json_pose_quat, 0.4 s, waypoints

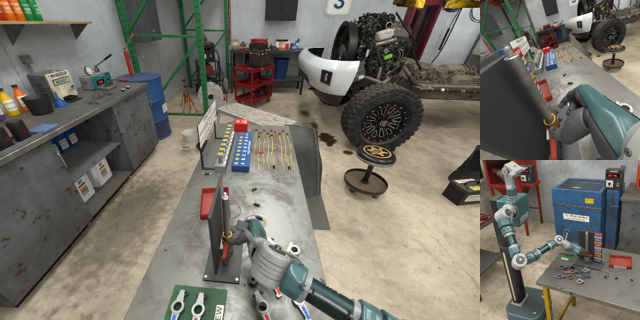R 582 13 943, 40 66 -64, 86 -51 1, 26, tips 15 18 125, 15 75 126, 6 43 74, -10 41 66, -21 39 60. Base. Camera 142 -3 1509, 84 0 -55, 0 -100 0
{"arm": {"position": [0.582, 0.013, 0.943], "rotation": [0.205, -0.786, -0.450, -0.372], "gripper": 0.026, "thumb": [0.015, 0.018, 0.125], "index": [0.015, 0.075, 0.126], "middle": [0.006, 0.043, 0.074], "ring": [-0.010, 0.041, 0.066], "little": [-0.021, 0.039, 0.060]}, "base": [0.000, 0.000, 0.000]}

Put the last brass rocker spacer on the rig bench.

{"arm": {"position": [0.597, 0.037, 0.911], "rotation": [0.204, -0.788, -0.450, -0.366], "ring": [-0.010, 0.040, 0.065], "little": [-0.022, 0.039, 0.060]}}
